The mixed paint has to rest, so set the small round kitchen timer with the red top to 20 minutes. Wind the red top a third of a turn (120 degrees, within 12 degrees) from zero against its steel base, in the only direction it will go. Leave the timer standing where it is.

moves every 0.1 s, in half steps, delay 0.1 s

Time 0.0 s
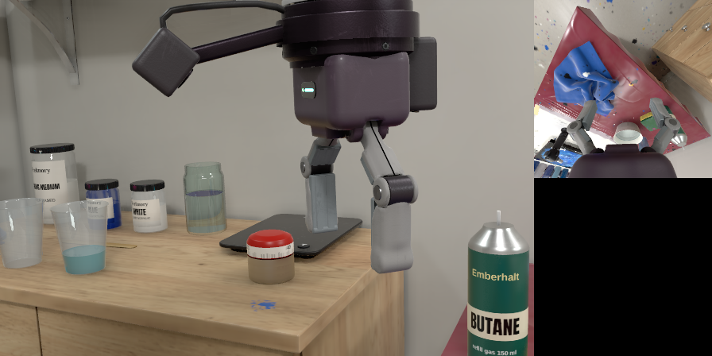C510 R514523329500600500470500595070e493474316

hold
R497500517502498497500
R493500542506496490500
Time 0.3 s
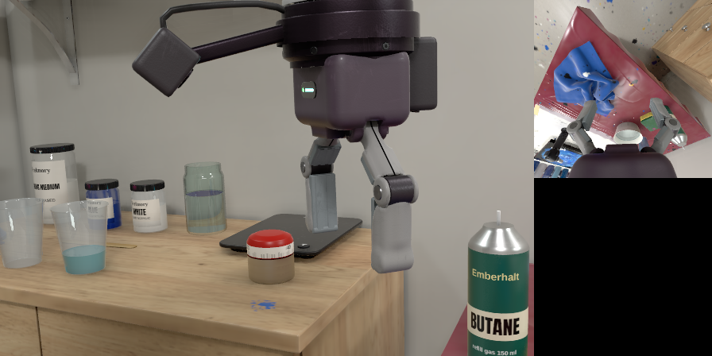C510 R514523331501600501469500595070e493474317

R487498568513498482500
R484494590517504478500
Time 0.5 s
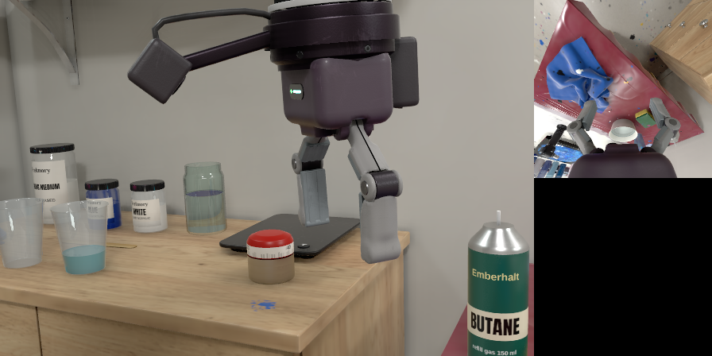C510 R513523338508600505468498595070e489474321

R484492599522510478500
R484490599522516481500
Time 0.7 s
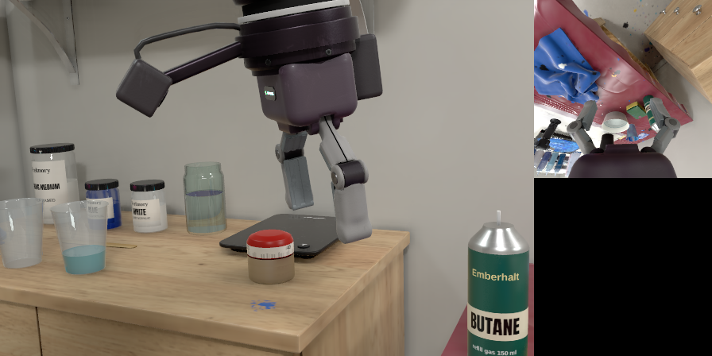C510 R511522348516598512471493595070e483474328

R483488591523520483500
R484486585526522487500
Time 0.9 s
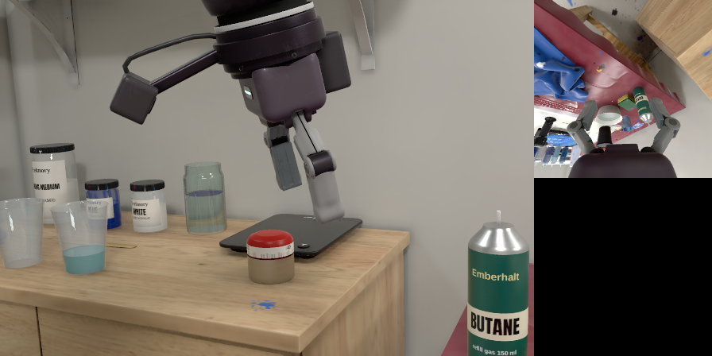C510 R509521359523596518477487597070e479474334

R487484580526524490500
R486484577527524492500
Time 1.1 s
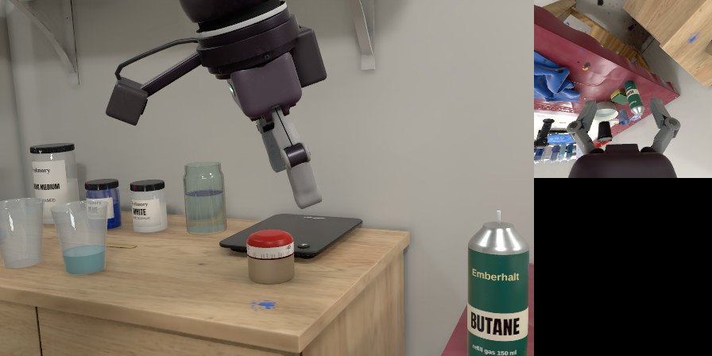C510 R507519367529592525485478597070e475474338

R487484573526524494500
R488484571527524497500
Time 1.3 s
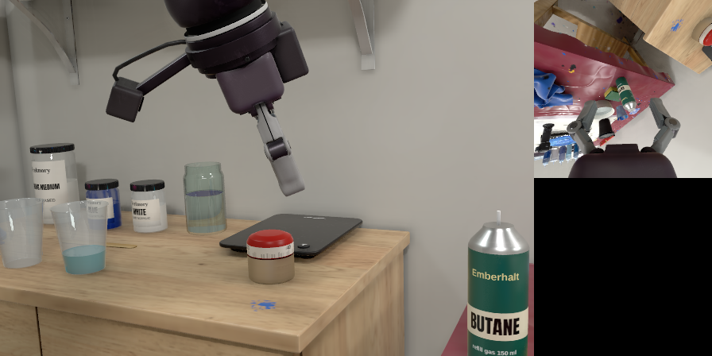C510 R506518373532590530491472595070e474474341

R488482571528524500500
R488482571528522500500
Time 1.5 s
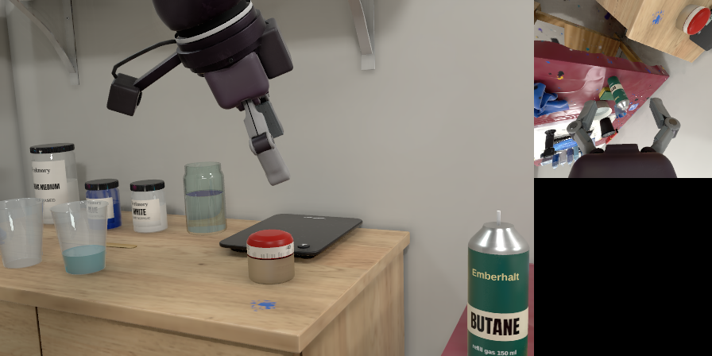C510 R505516383537585537502460592070e470474347

R486482570529522502500
R486482570528522504500
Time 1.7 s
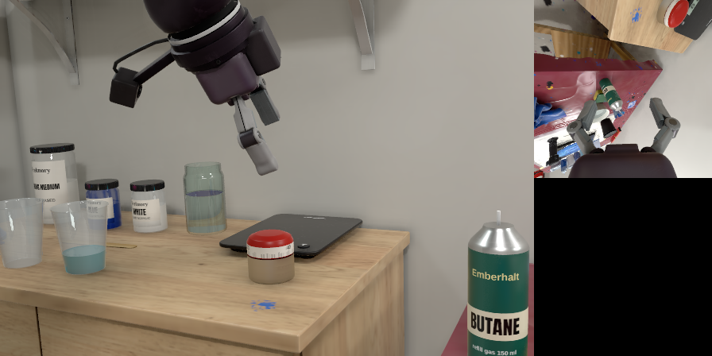C510 R503514389539583541508453588070e468474350

R487482573528520504500
R487480575529520505500
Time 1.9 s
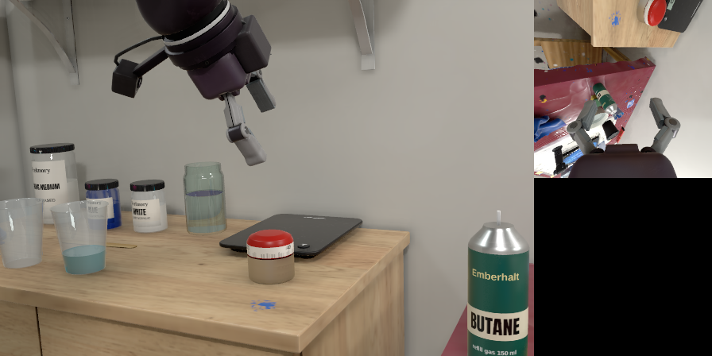C510 R502512397541579546516445582070e466474354

R485478579530520508500
R484478585530518508500
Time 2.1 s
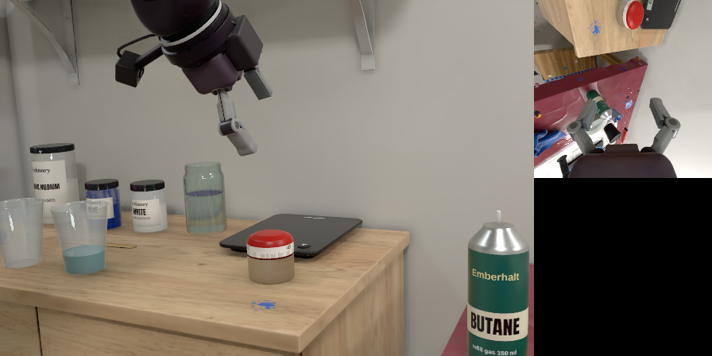C510 R500510407544573552525435571070e464474362

R482478593530514508500
R482478598528510507500
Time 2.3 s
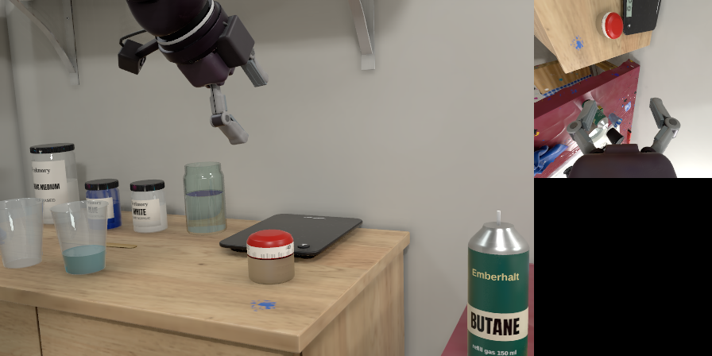C510 R498507417545569557531428562070e462474369

R481482590522506506500
R485490579514502503500
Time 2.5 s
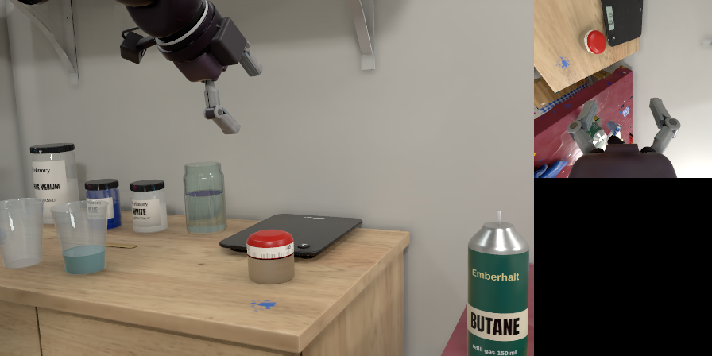C510 R496505427545565562534424555070e461474377

R487494564508500502500
R492496546503498502500
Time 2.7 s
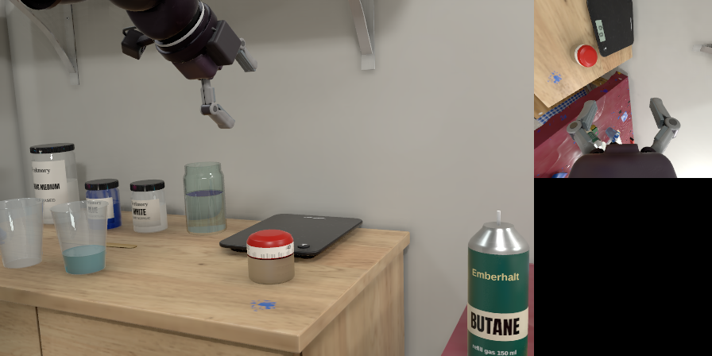C510 R495505435544563564535422552070e460474383

R494498527502498501500
hold
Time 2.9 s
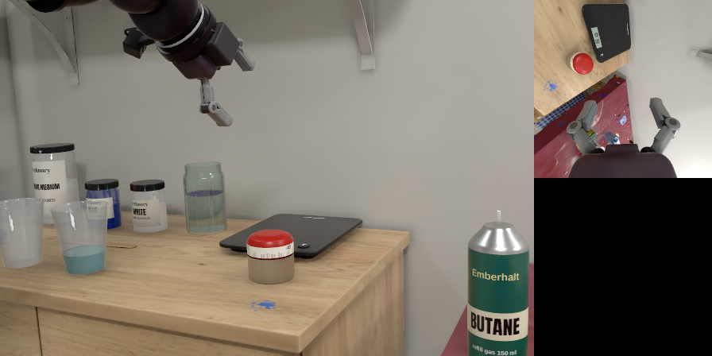C510 R494505438544563564535422552070e460474386

R499500502
hold
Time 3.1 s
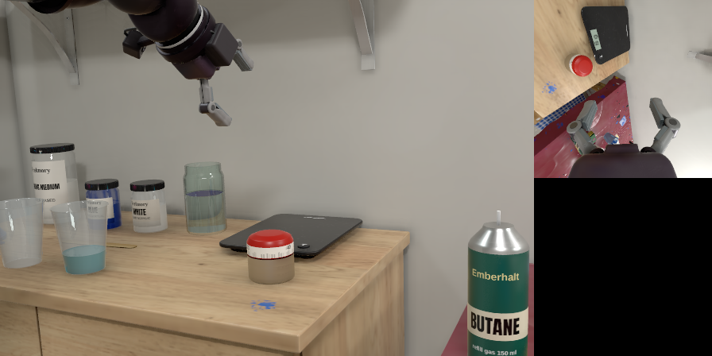C510 R494505438544563565535422552070e460474386

hold
R500504500
R500514500e500514500
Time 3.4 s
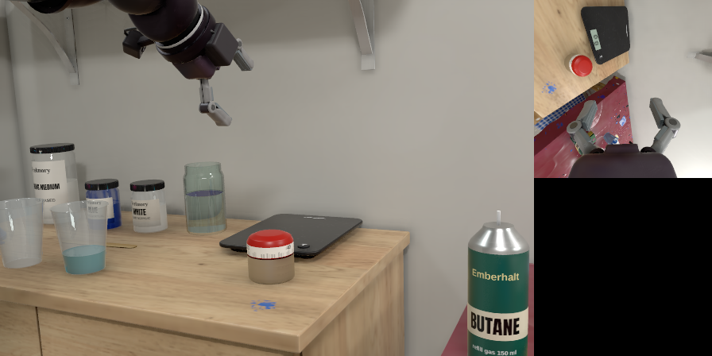C510 R494505438544563565535422552070e460474386

R500528500e500528500
R500542500e502538501
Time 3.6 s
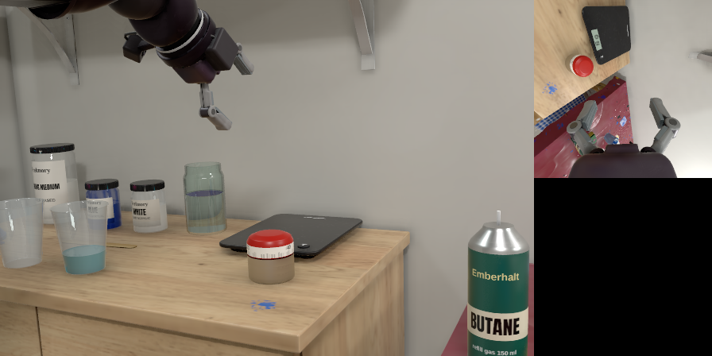C510 R494508438544563565535422552070e460477386

R500554500e503544504
R500556500e503546504
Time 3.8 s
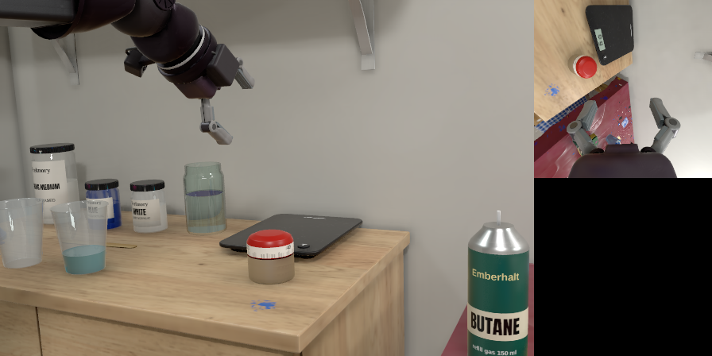C510 R494513438543564564535423553070e460482386

R500554500e502544501
R500552500e502544501
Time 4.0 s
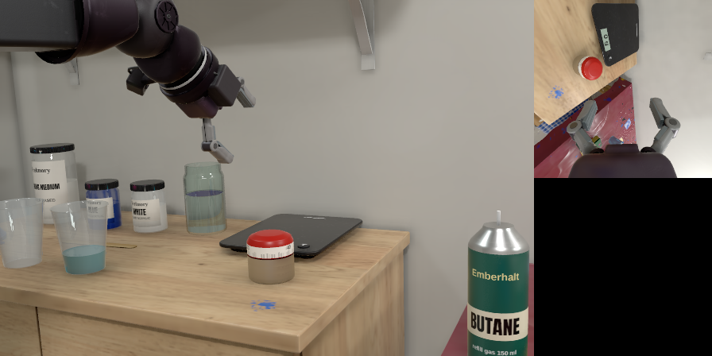C510 R494518438543564564536423553070e460487386

R500552500e502544501
R500552500e500544500
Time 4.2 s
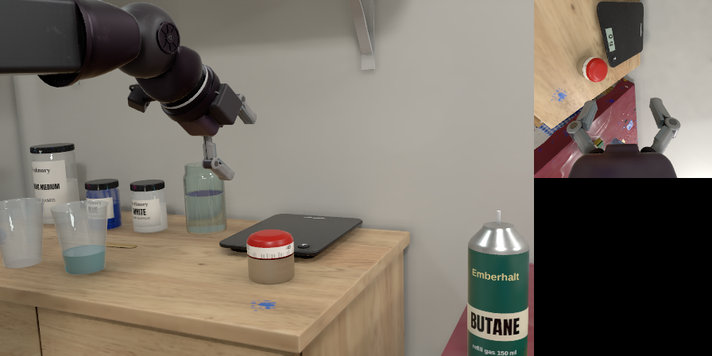C510 R494523438543564564536423553070e460492386

R500552500e500544500
R500550500e500544500
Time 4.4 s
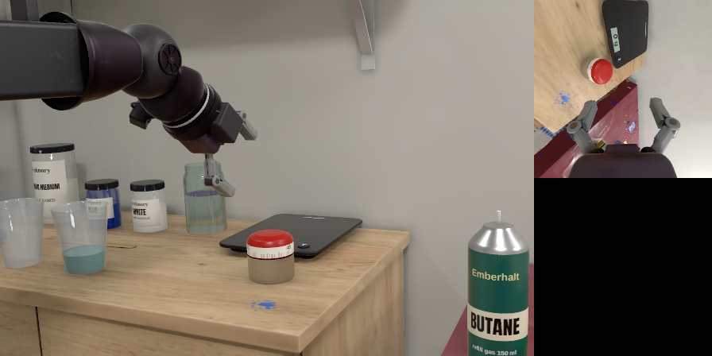C510 R494528438543564563536423553070e460497386

R500548500e501544498
R500540500e497544496
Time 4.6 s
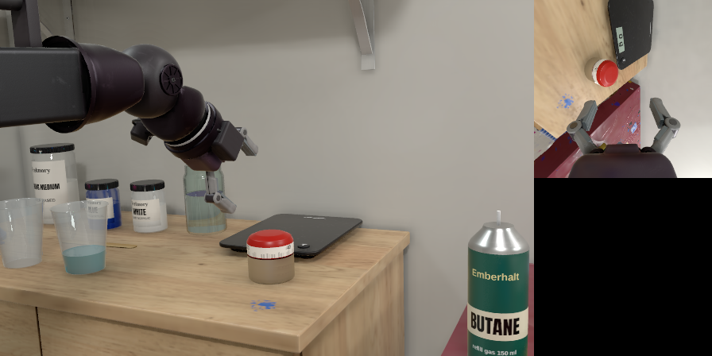C510 R494533438543564564536423553070e460502386

R500526500e497530496
hold
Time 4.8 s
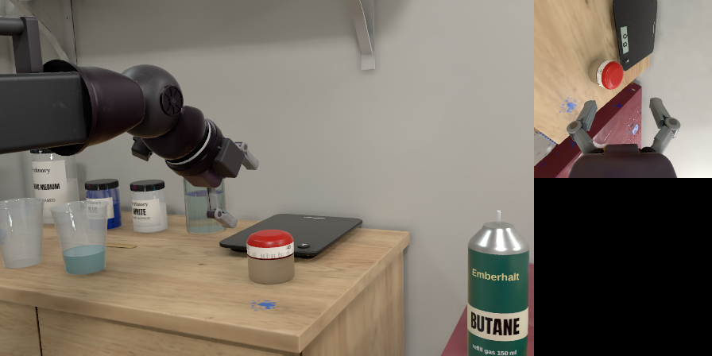C510 R494537438544563565535422552070e460506386

R501498498
hold
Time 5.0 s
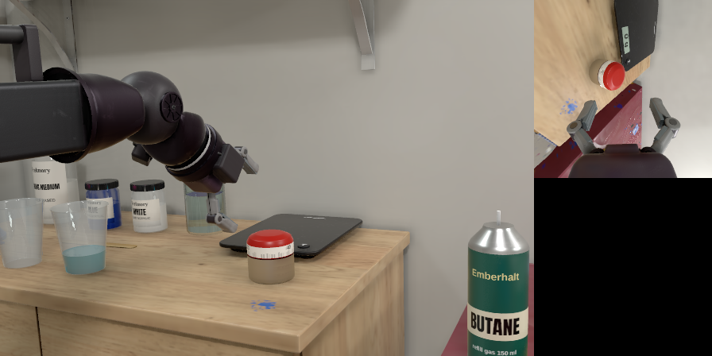C510 R494536438544563565535422552070e460506386

hold
hold
R503506506492496498500
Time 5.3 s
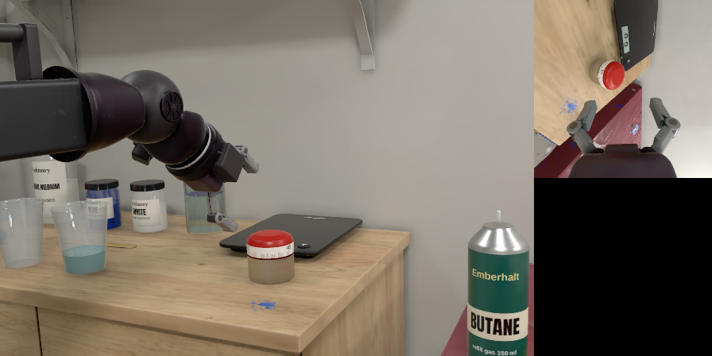C510 R494536438544563565535422552070e460506386

R508514511485490498500
R511522518479486497500
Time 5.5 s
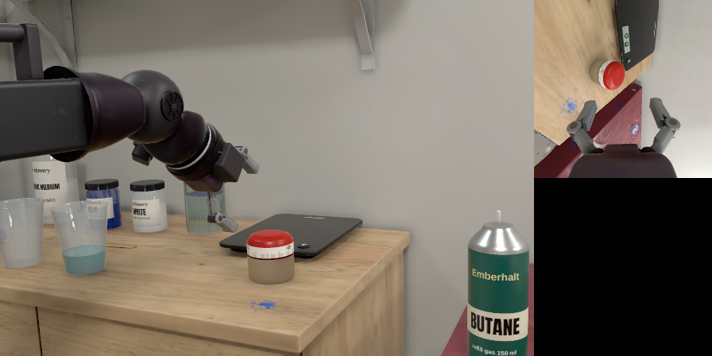C510 R494537439543565563533424556070e461506388

R513524519472482496500
R514526520471480498500
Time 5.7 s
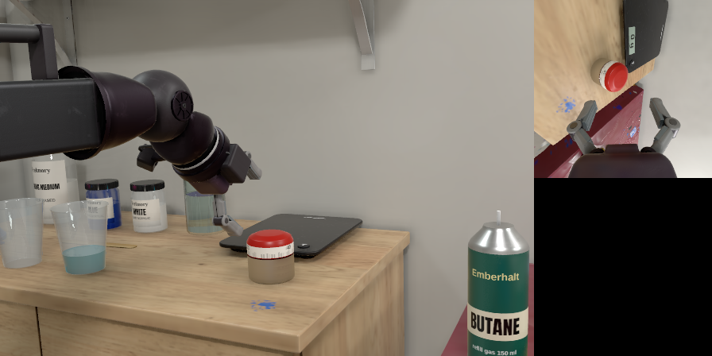C510 R496540441540570560529429564070e464506392

R513526519470480499500
R513524519470480499500
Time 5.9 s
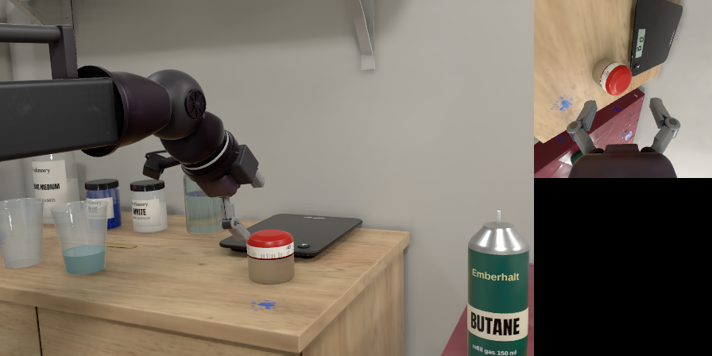C510 R497543443536575555523436573070e467506396

R511522518472480500500
R510522515474480501500
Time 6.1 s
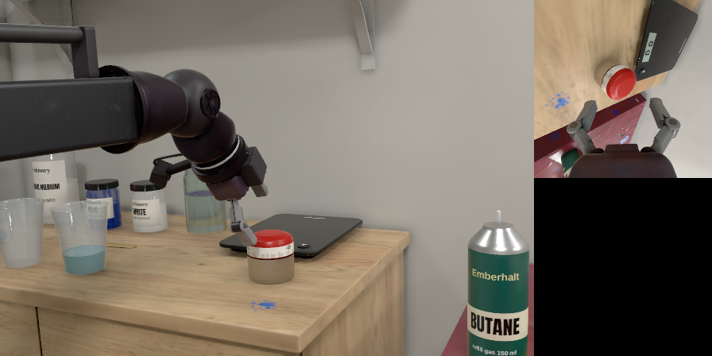C510 R498545445533581549517444581070e470506401

R509522512473478503500
R509522512472478505500
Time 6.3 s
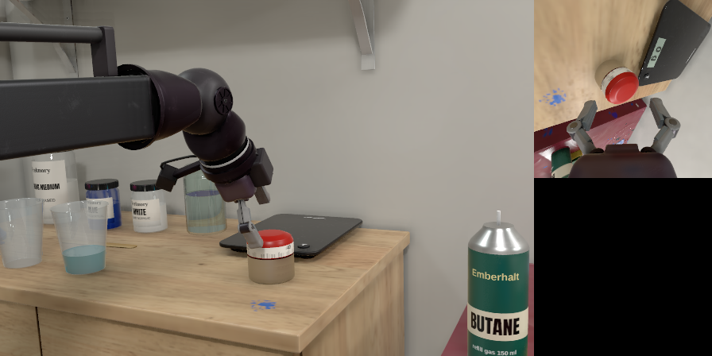C510 R499547446530584545512450586070e472506403

R509518512472480505500
R506516510474480506500
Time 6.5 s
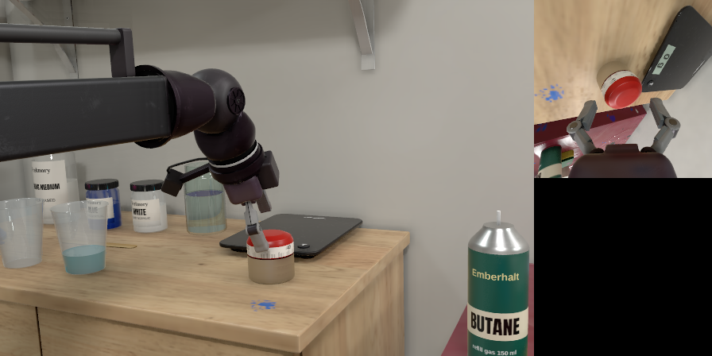C510 R500549448525589538505460591070e475506408

R504516509473478508500
R505514507474480510500
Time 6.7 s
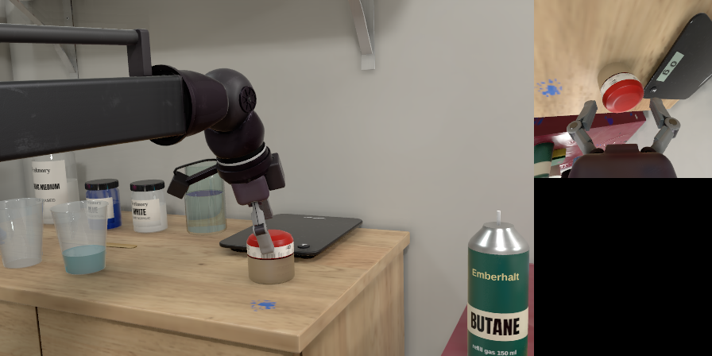C510 R501552449519594529497471596070e479506415

R504512505474482513500
R503508502474484513500
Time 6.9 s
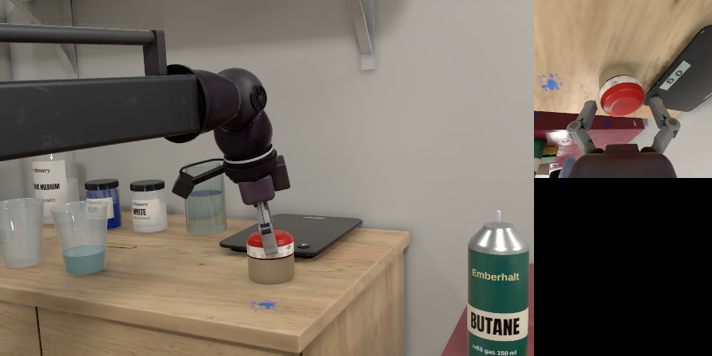C510 R501553450515596523492478597070e481506417

R502506501477486512500
R500504500481490510500
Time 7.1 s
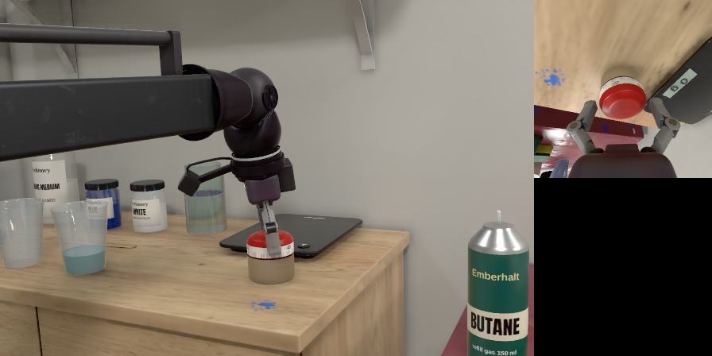C510 R502554450508599512486489598070e486506424

R500502500485492510500
R500500500488496509500
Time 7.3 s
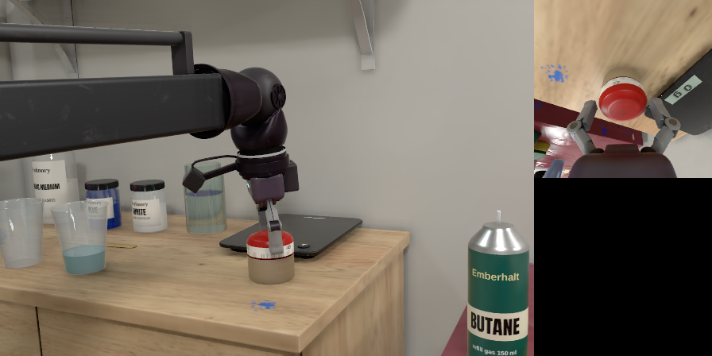C510 R502554450505600507483494598070e487506425

R500500500490498506500
hold
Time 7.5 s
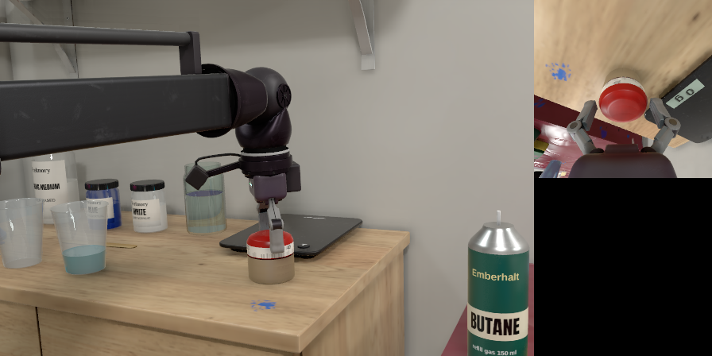C510 R502555450501600502481498598070e488506427

hold
hold
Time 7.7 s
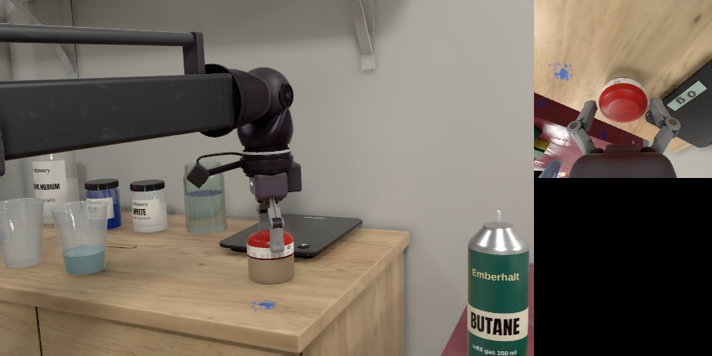C510 R502555450500600500481500598070e489506429

R502500501499500502460
R502500501499500502460
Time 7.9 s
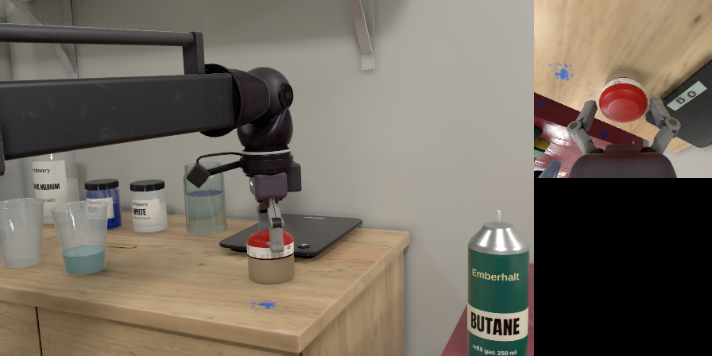C510 R502555450500600500481500598070e489506429

R500500500500500500460
R498500499501500498460
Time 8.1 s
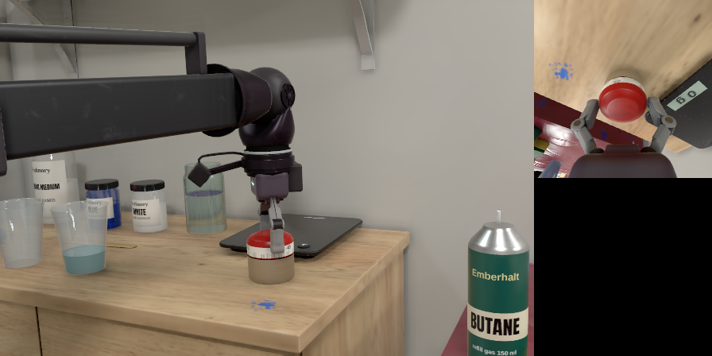C510 R502555450500600500481500598062e489506429

R500500500500500500490
R500500500500500500490
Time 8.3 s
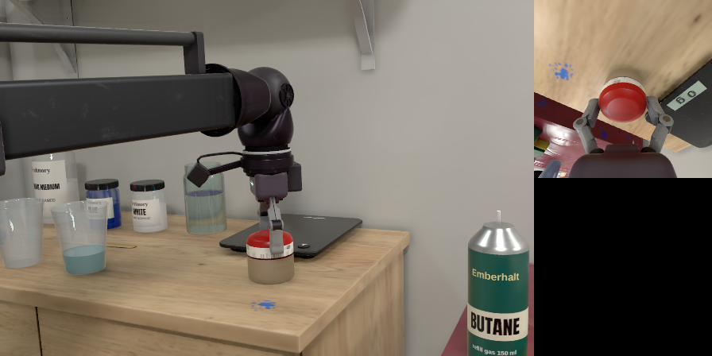C510 R502555450500600500481500598061e489506429

R500500500500500500490
hold
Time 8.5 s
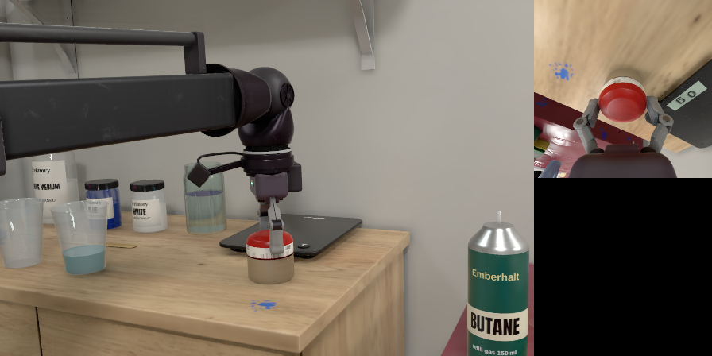C510 R502555450500600500481500598061e489506429

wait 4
R500502500
hold
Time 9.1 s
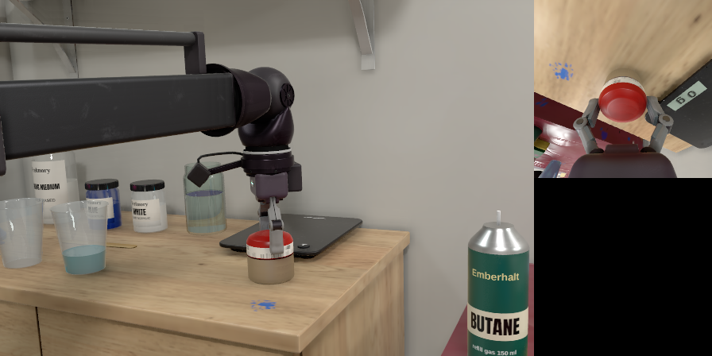C510 R502555450500600500481500598061e489506429

hold
hold
R500502500500528500500
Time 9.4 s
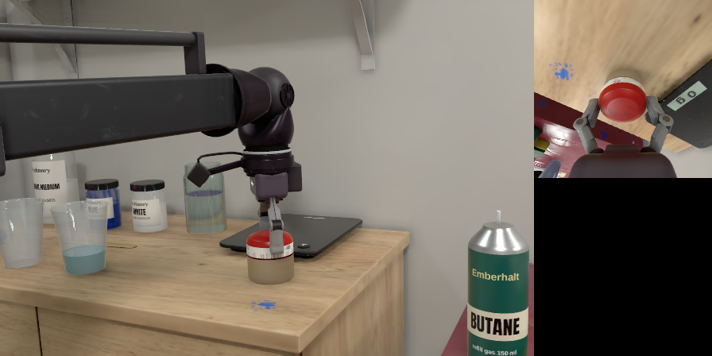C510 R502555450500600500481500598061e489506429

R500502500500560500500
R500502500500580500500
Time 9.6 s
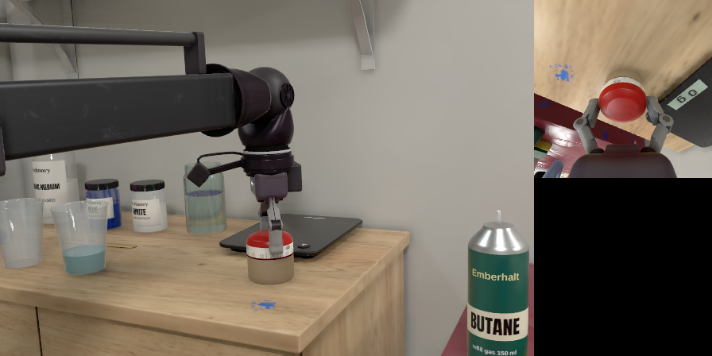C510 R502555450500600500495500600061e489506429

R500502500500590500500
R499502502501594498500
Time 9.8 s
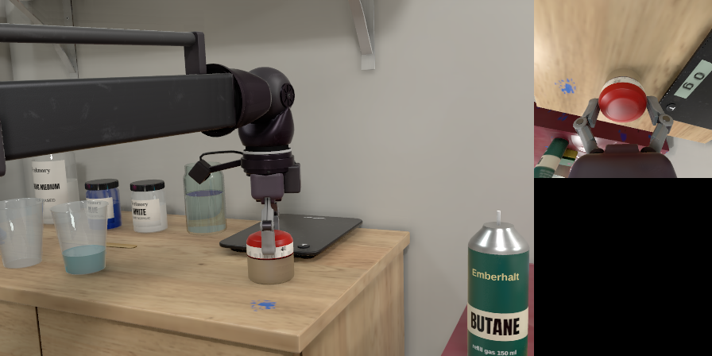C510 R502555450500600500526500597061e489506429

R501502503501596498500
R501502503500596500500
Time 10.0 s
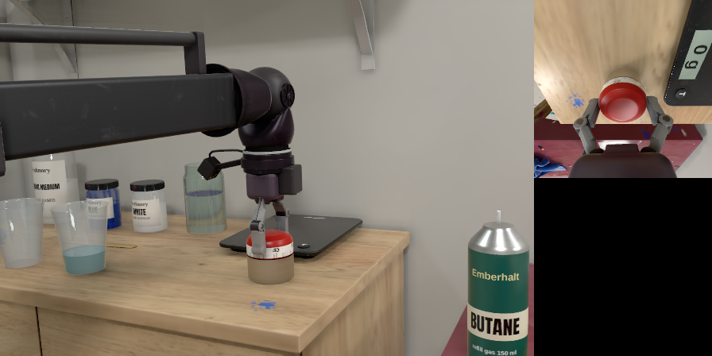C510 R502555449500600500557500582061e489506429

R501502503500596500500
R501502503501596498500
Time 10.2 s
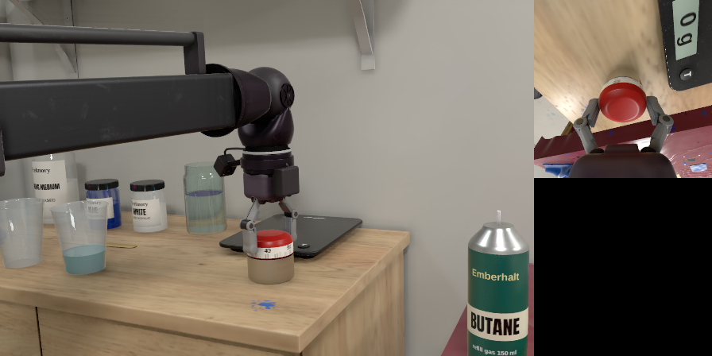C510 R502555449499600500582501557061e489506429

R503502504501596498500
R503502504500594500500
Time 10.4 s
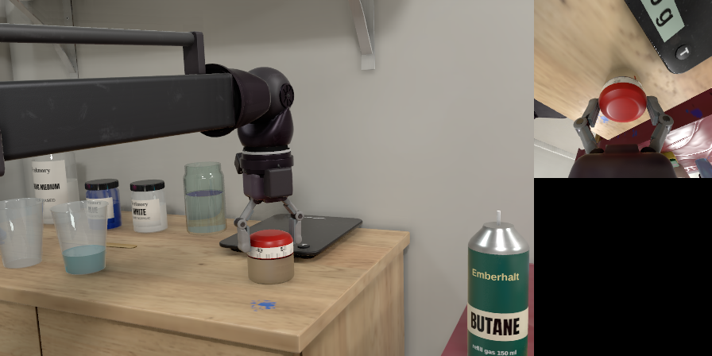C510 R501555449499600500597500525061e489506428

R503502504500584500500
R503502502499570497500
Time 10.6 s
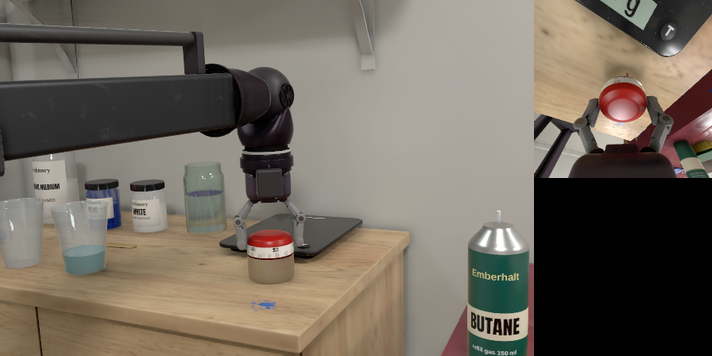C510 R501555450499600500600501491061e489506428

R503502502498542499500
R503502502498518499500
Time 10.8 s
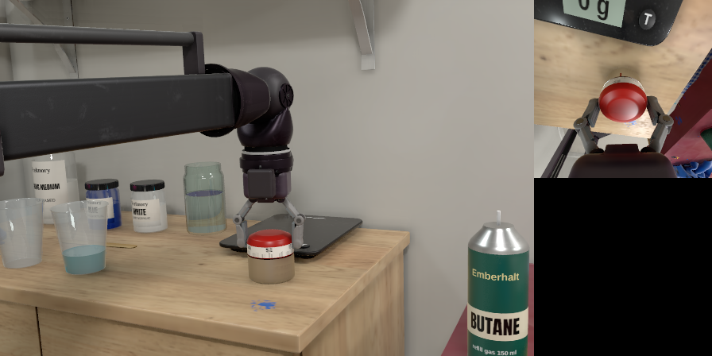C510 R501555450500600500596501473061e489506428

hold
hold
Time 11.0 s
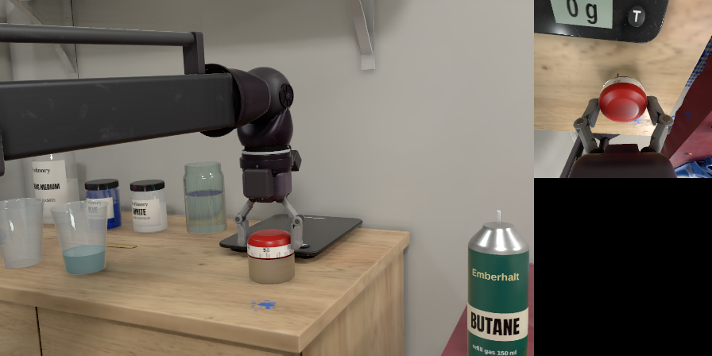C510 R501555450499600500594501466061e489506429

R502502501500500500500
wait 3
R502502501500500500510
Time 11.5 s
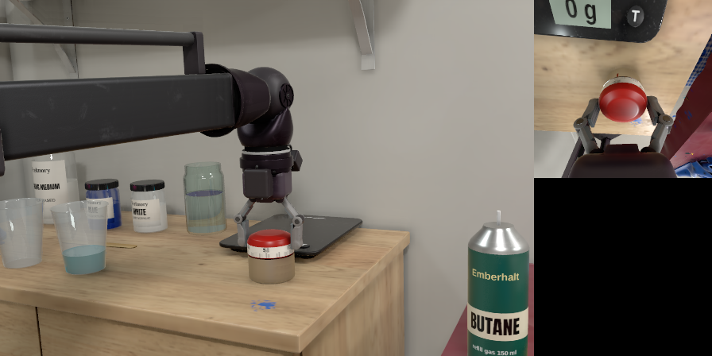C510 R501555450499600500594501466061e489506429

hold
hold
